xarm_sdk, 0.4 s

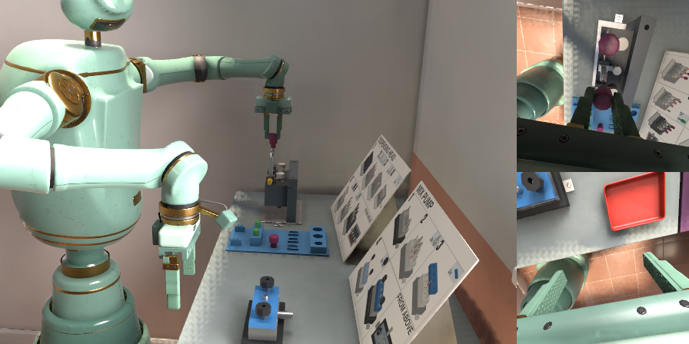R 367 -436 955, 0 0 -100, 0 -100 0, 110. L 473 393 1043, 0 0 -100, 100 -9 0, 26. Base. Camera 562 -1246 1404, -8 96 -28, 100 9 2
right.set_servo_cartesian([366.8, -435.6, 954.6, 179.9, 0.0, 0.1])
right.set_gripper_position(850)
left.set_servo_cartesian([473.4, 393.0, 1043.2, -179.9, 0.2, 84.6])
left.set_gripper_position(201)
base.move(0.0, 0.0, 0.0)

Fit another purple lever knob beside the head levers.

right.set_servo_cartesian([366.8, -435.8, 954.5, 179.9, 0.0, 0.1])
left.set_servo_cartesian([472.5, 402.9, 1038.6, -180.2, -0.2, 87.6])
left.set_gripper_position(0)
base.move(0.0, 0.1, 0.0)
